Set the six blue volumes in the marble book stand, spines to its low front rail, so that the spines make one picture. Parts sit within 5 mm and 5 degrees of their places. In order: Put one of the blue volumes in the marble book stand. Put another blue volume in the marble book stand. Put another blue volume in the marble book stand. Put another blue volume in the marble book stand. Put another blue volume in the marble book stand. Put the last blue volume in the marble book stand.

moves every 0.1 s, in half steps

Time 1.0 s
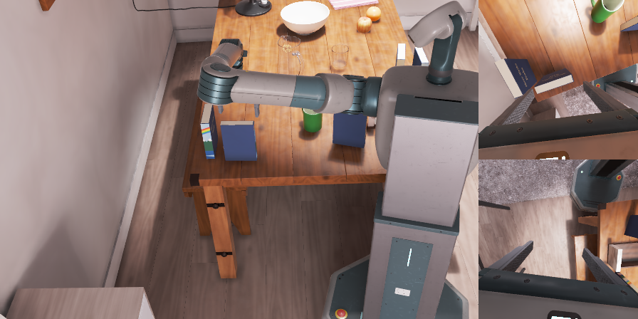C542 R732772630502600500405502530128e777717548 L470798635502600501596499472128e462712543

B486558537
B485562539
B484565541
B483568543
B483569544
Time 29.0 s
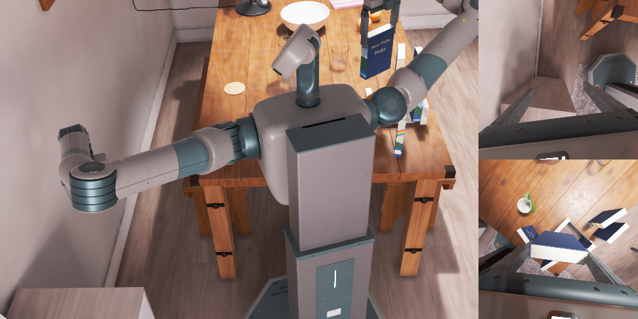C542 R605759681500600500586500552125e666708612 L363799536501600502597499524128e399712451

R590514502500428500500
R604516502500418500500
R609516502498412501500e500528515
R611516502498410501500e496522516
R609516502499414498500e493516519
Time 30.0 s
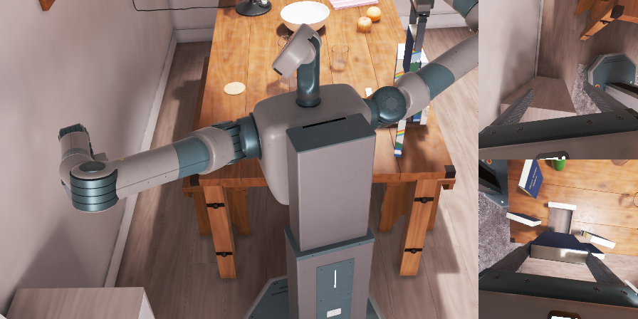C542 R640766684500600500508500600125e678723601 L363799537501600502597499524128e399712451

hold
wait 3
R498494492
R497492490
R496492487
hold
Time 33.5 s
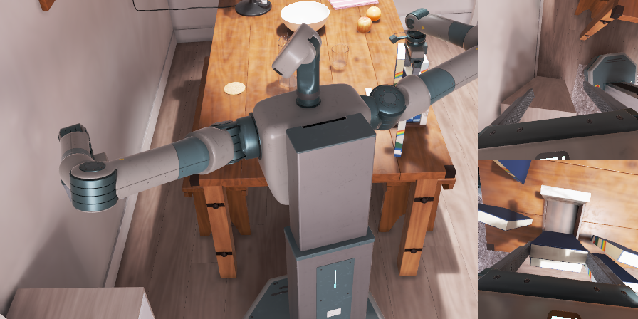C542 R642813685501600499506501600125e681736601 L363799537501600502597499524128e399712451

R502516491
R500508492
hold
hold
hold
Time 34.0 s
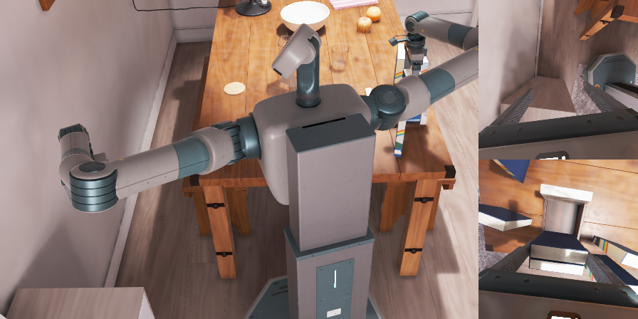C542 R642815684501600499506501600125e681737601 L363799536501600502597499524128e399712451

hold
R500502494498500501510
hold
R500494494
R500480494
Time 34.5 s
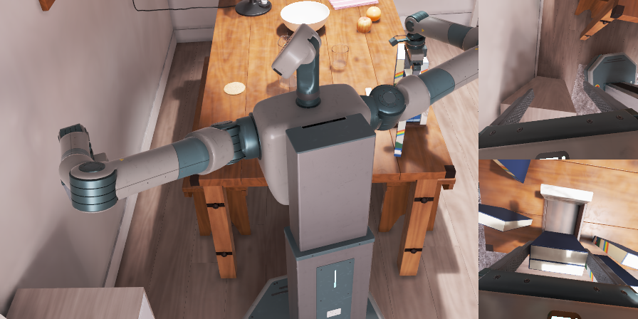C542 R642815684501600499506501600128e681737601 L363799537501600502597499524128e399712451

R500458494
R500438494500500500500
R500428494e463460554
R500428494
R490434501
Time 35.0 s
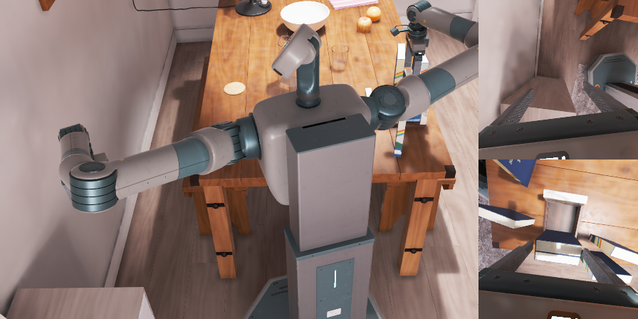C542 R642803684501600499506501600128e681735600 L363799536501600502597499524128e399712451

R469440515498504501500
R436452533496508501500
R401468555494512502500
R376482568492516500500
R360492577490520501500
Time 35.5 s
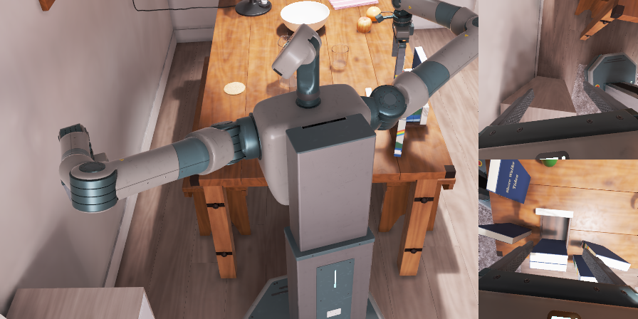C542 R626796694500600496513504599128e672727612 L363799536501600502597499524128e399712451

R357498574490518503500
R357502568492516502500e328476655
R373502557494512502500e338490633
R400502543
R432502525498504501500
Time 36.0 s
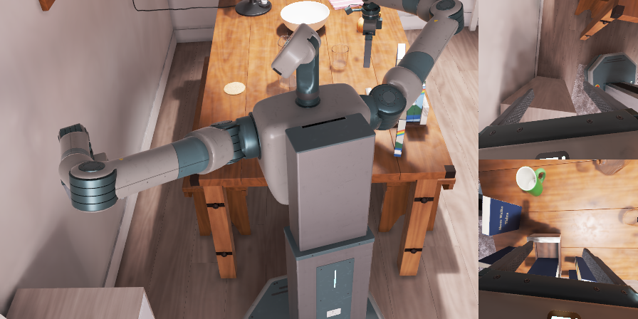C542 R602796708499600490523510597128e651720632 L363799537501600502597499524128e399712451

hold
hold
R488502489
hold
hold
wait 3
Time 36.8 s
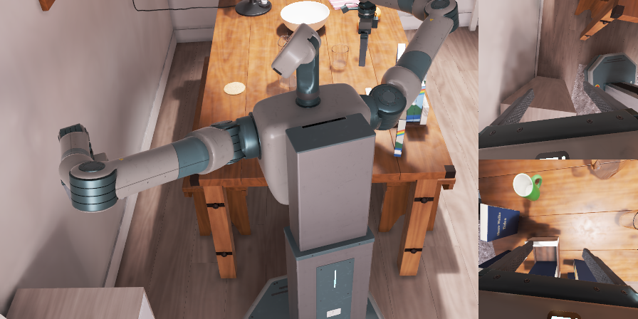C542 R600796710498600491525509596128e648720635 L363799537501600502597499524128e399712450

R491504484
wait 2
B499498500
B497492502
B495483505
B493473509
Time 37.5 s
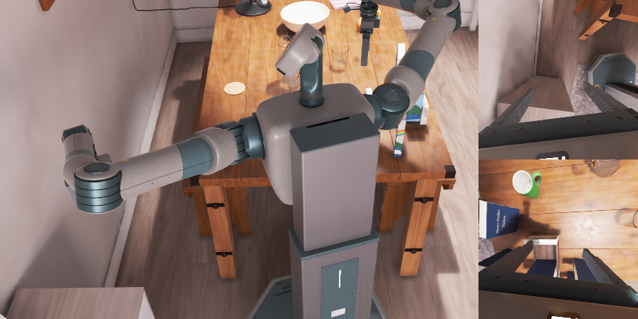C542 R601796710498600491524509597128e651720636 L366799535501600502597498525128e403712450

B490464512
B488457514
B486450516
B485444518
R490502486 B484440520
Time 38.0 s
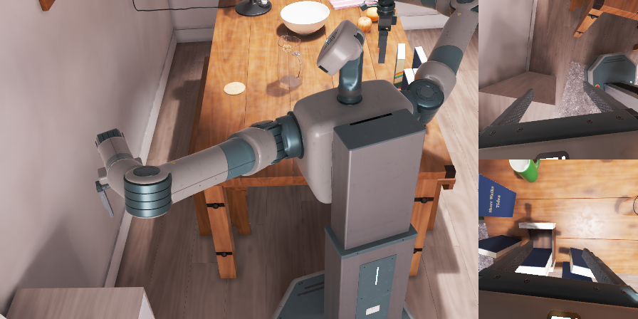C542 R620796714498600491518509598128e670720641 L395799526501600502595499530128e431712444

R492502488 B483436521
B483434522
B483433523
B483433523
R492500488 B483434522
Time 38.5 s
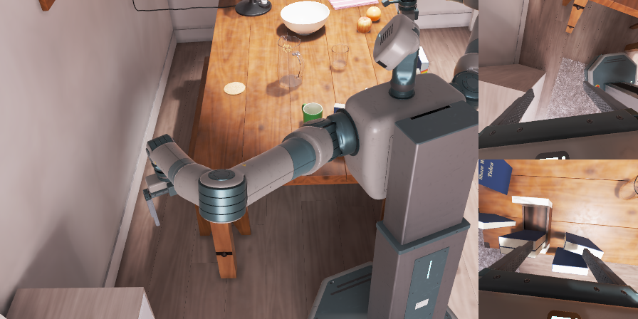C542 R642797720499600490511510599128e697720651 L431799516501600502593499537128e473712437

B484437521
B486442520
B488447518
B489453515
B491460512
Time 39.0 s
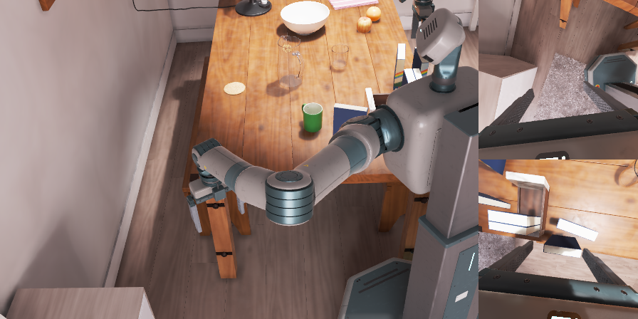C542 R659796727500600491505509599128e719720661 L461799509500600502590499543128e510712432

B493469509
R493502477 B496477505
B498486502
R491504476
hold
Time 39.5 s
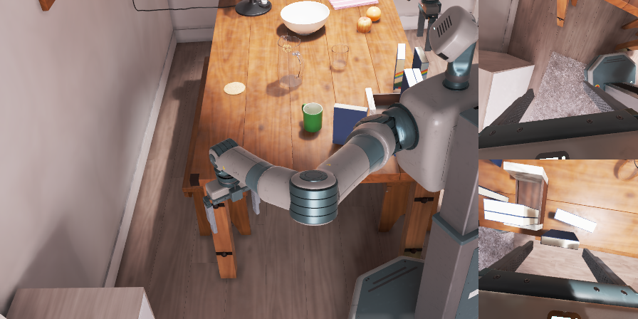C542 R664796729499600491504509599128e728720664 L470799508500600502590499545128e524711431

R490504474
R492504473498492499500
hold
hold
hold
hold
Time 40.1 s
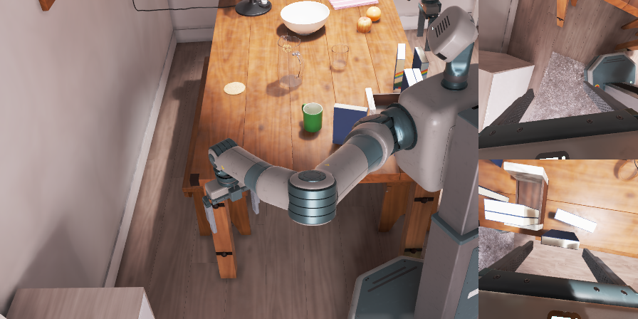C542 R664796728499600491504509599128e729720664 L470799508501600503590498544128e524711431

R494520479 L505504496500500500500
R495538481
R495552481499492498500
R495556481 L499500496500500500500
R494548479
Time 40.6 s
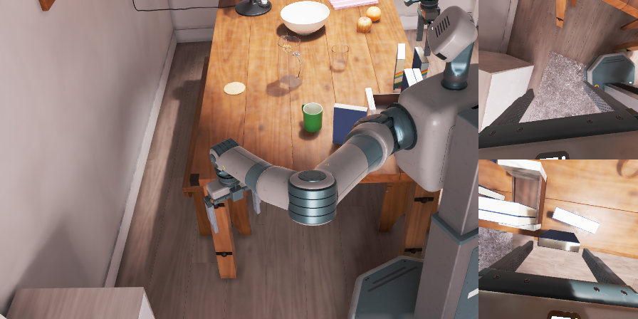C542 R664803729500600491504509600128e728722665 L471799509501600503589498545128e524711431

R493538477
R492530473
R492530471
R492532471
R494536471
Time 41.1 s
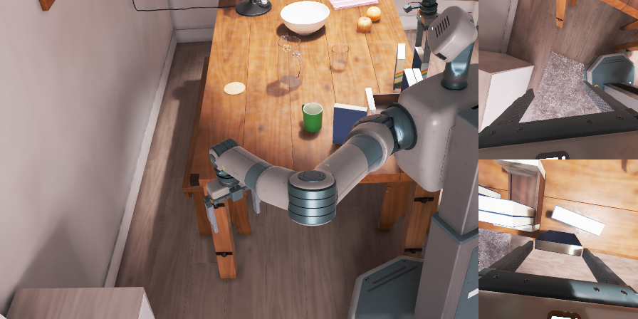C542 R664809729500600491504509600128e729725666 L471799509501600503589498545128e524711431

R495540474504494499500
R496544478508494500500
R498544484512496499500
R496540487512496499500
R496528487
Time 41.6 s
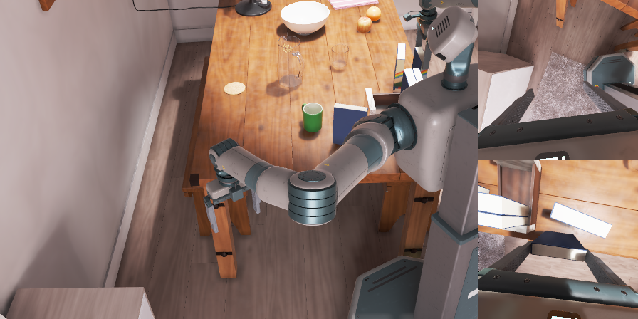C542 R664816728500600497504503600128e731728665 L471799509501600503589498545128e524711431

R496518485504496499482
hold
R497504482500496500500
R498504484
R498500484
R498482484
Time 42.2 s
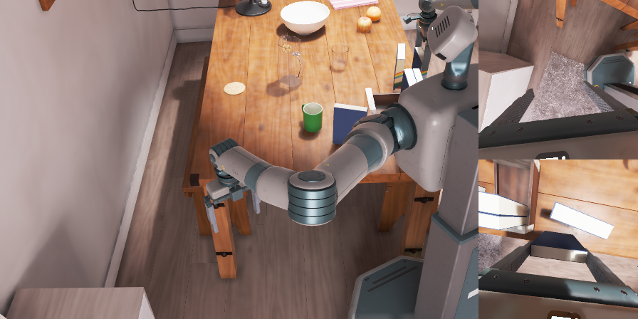C542 R664818728500600500503500600125e731729665 L471799509501600503589498545128e524711431

R498458484
R496416485e430478526
R495380483e431460522
R495352481
R493338477499494498500
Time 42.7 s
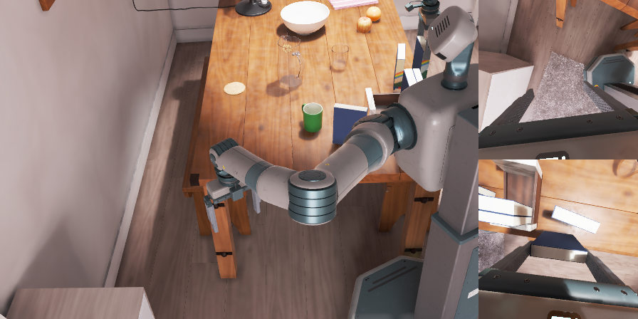C542 R665802729500600500504500600125e733722663 L471799509501600503589498545128e524711431

R487336470
R478340460
R464352439499498498500e414442518
R447370417e413442516
R430404393500500500500e416450518
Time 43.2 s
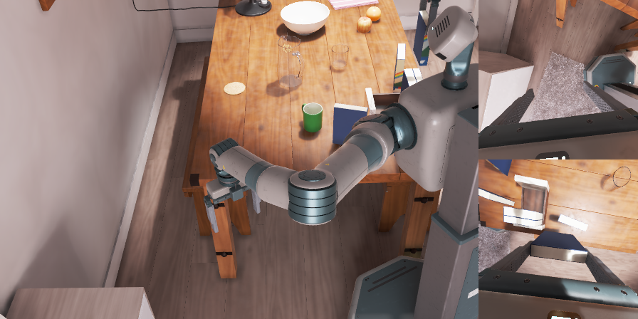C542 R660771723500600500504500600125e731709659 L471799509501600503589498545128e524711431

R417440376500500500500e417462522
R408474366500502500500e414474526
R407498362e409480530
R407510362e404486534
R413512371e402488534
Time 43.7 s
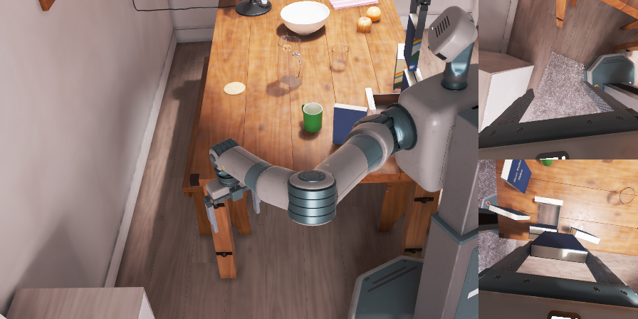C542 R643765699500600501506499600125e727701658 L471799509501600503589498545128e524711431

R430510393498500501500e406494535
R449508421e414498533
R470504452
hold
hold
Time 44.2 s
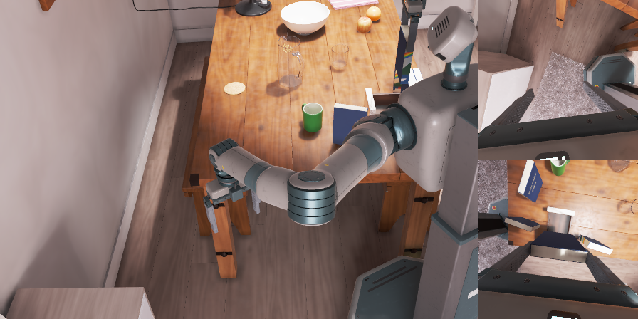C542 R633766685500600501506499600125e722697658 L471799509501600503589498545128e524711431

hold
hold
R500508494
R500524494498502499500
R500556494
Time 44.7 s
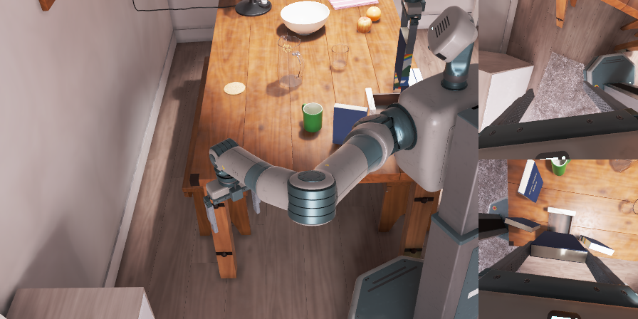C542 R633769684500600500507500600125e721698659 L471799509501600503589498545128e524711431

R501584496
R503608497e447564548
R505618496e447570548
R505616496e444564545
R505608496499500498500
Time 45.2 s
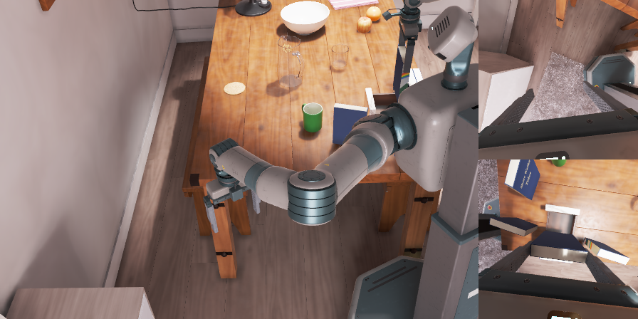C542 R633791684500600499507501600125e721706663 L471799509501600503589498545128e524711431

R505596496
R508588498
R506578500
R507570502
R506558500499500498500
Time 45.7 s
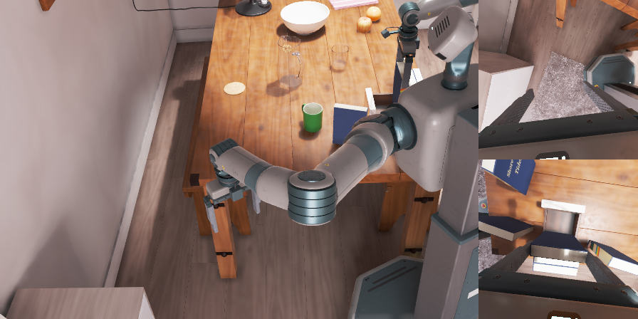C542 R634808685501600499507501600125e719715667 L471799509501600503589498545128e524711431

R506548498
R505536496
R505528495
R503520495
R503512495
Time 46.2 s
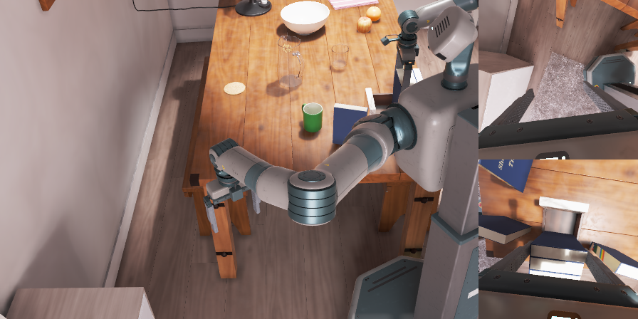C542 R634815685501600499507501600125e719719668 L471799509501600503589498545128e524711431

hold
R503502495500500500500
R503502497
hold
hold
R503498495500500500500
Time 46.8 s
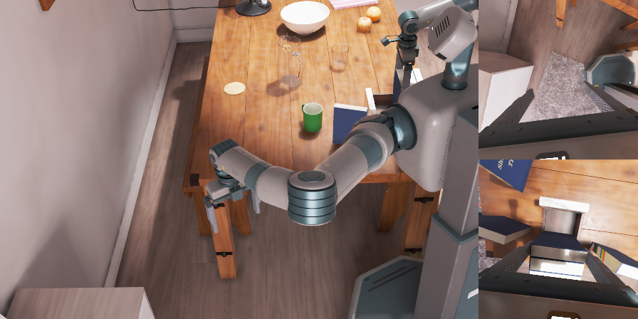C542 R634815685501600499507501600125e719719668 L471799509501600503589498545128e524711431

hold
hold
hold
R503498495500500500500
hold
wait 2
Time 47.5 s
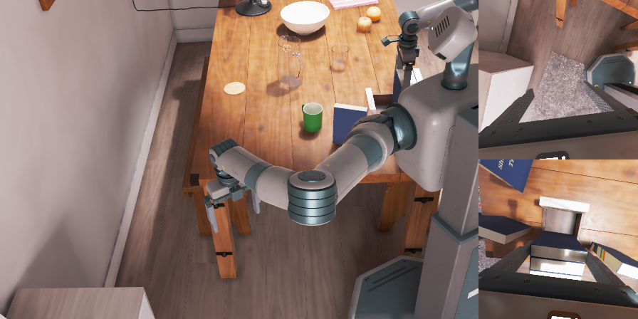C542 R634815685500600500507500600125e719719668 L471799509501600503589498545128e524711431

R501498498500500500510
R501500498
R503502497
R503496497499500498500
R501484498
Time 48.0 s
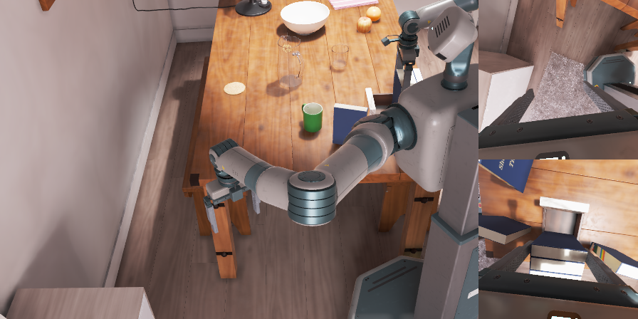C542 R634815685500600500507500600128e719719668 L471799509501600503589498545128e524711431

R499464498
R499442496
R501430496
R503432497
R498442480500502500500
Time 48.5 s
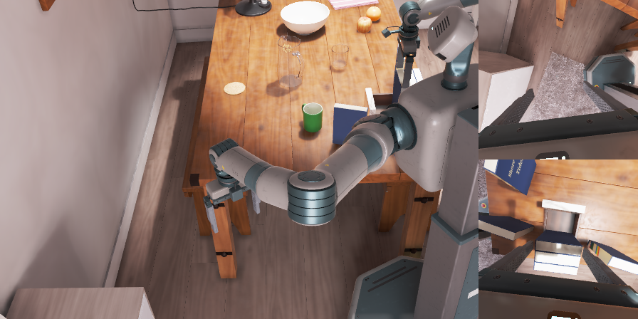C542 R634804685501600500507500600128e720715666 L471799509501600503589498545128e524711431

R493456454498506499500e451486512
R485472417496510499500e444486514
R477486384494516500500
R472498358492520502500
R468506345490522503500
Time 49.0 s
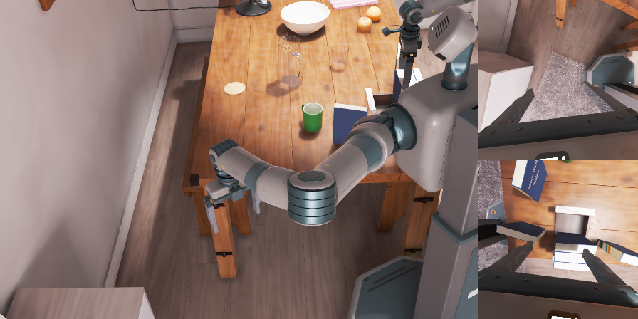C542 R630798669500600497514502599128e718709665 L471799509501600503589498545128e524711431

R470514344490522503500e419502523
R470522350490520503500
R475530376492516502500
R481536410494512502500
R489532445
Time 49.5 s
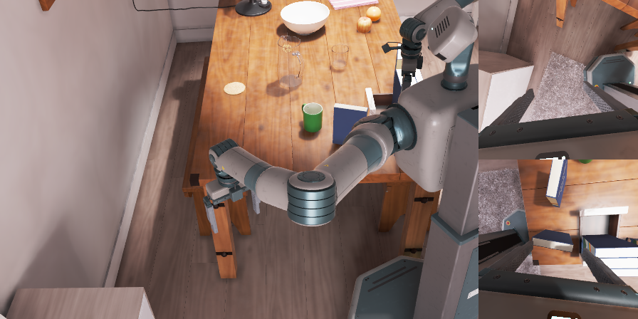C542 R625803643498600493527507596128e706706667 L470799509501600503589498545128e524711431

hold
hold
hold
R500502494
hold
hold
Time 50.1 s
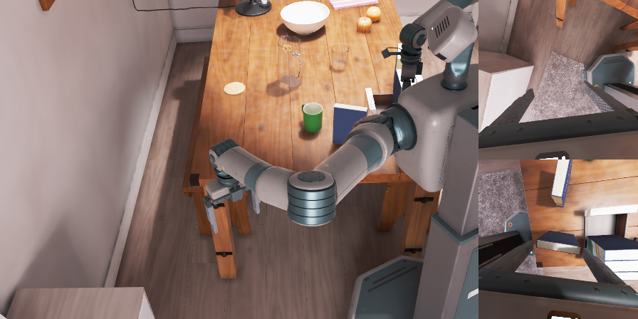C542 R624805640498600492528509596128e704707668 L471799509501600503589498545128e524711431

hold
R501502496
R501504498
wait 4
R498506494
R500512494
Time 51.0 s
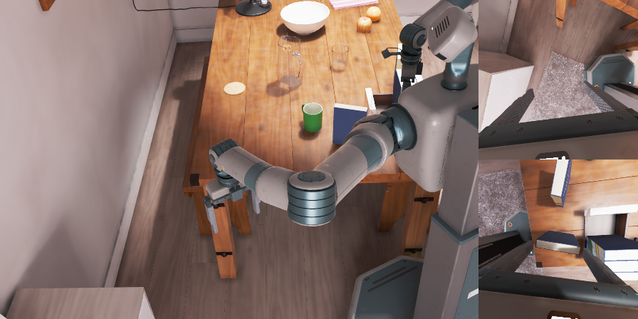C542 R625806640498600492528509596128e704708669 L471799509501600503589498545128e524711431

R500520492
R499526490
R499530488
R499532488
R499538490506500498500
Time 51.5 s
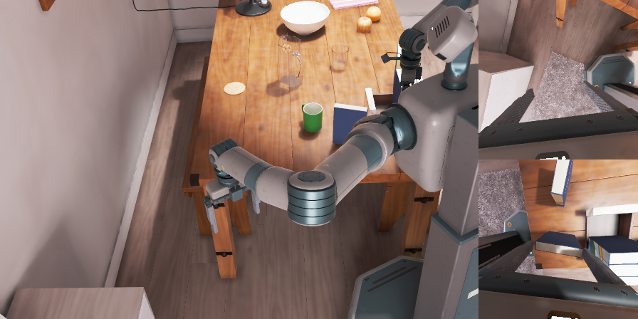C542 R624810639498600492528509596128e702711670 L470799509501600503589498545128e524711431

R500544494510500497500e457534516
R499544496513500496500
R499540498513500496500
R501528498
R501518496506500498482
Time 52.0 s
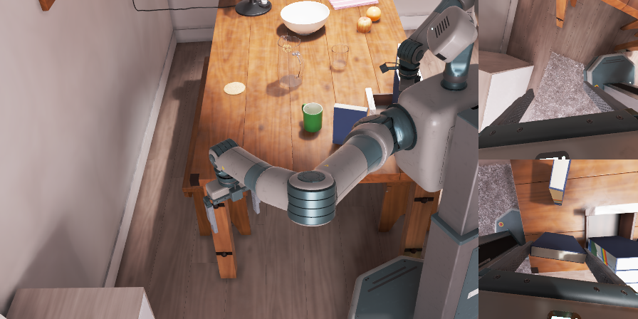C542 R624818639500600499528501596128e694713672 L470799509501600503589498545128e524711431

hold
hold
hold
R503502495
R503482495
R501454496
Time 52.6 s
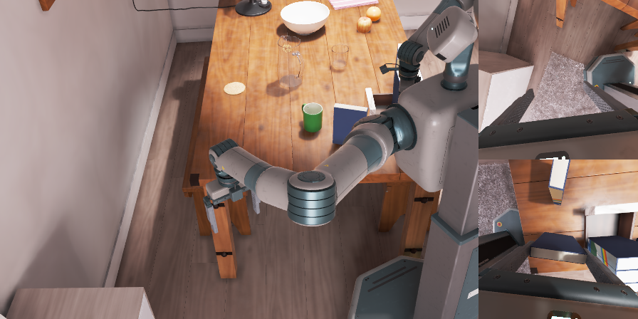C542 R625817640500600499528501596125e694713672 L470800509501600503589498545128e524711431

R501410496e520458484
R498374494e530438475
R498346494e536428467 L500500492
R497332497e540434464
R498328509501496502500e540446466
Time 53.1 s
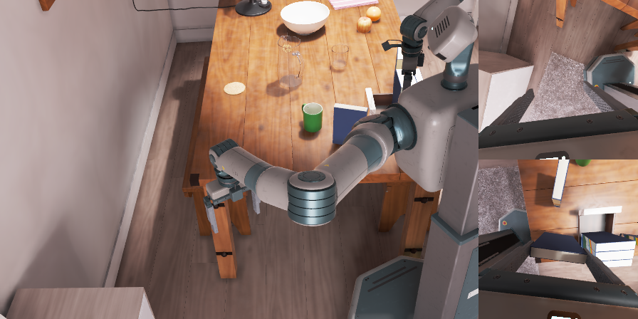C542 R625791640501600500528500596125e701697664 L471800508501600503589498545128e524711431

R497332528501492502500e538462473
R498348561501486502500e532486487
R500374596501482502500e519512503
R501414627501478502500e506538521
R503454649501478502500e489556534
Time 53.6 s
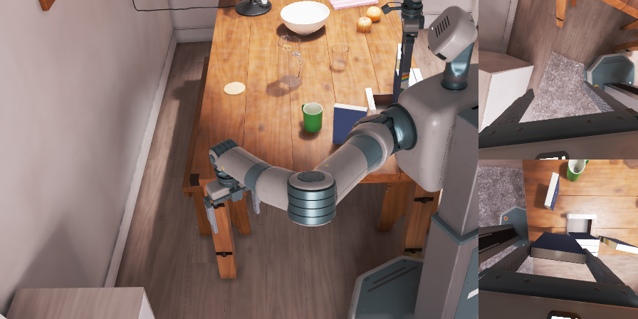C542 R624766656501600500517500599125e712690658 L471800508501600503589498545128e524711431

R503486657501480502500e471564544
R504504653500482500500e457564546
R504510626e448556544
R505510592502492499500e444546539
R505506553e445534532
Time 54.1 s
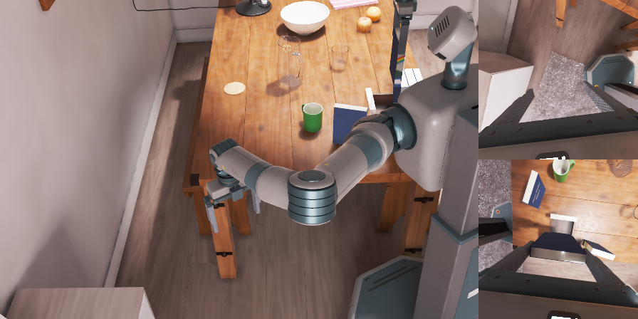C542 R625766683501600499507501600125e714697661 L471799509501600503589498545128e524711431

hold
hold
hold
hold
R499496498
hold
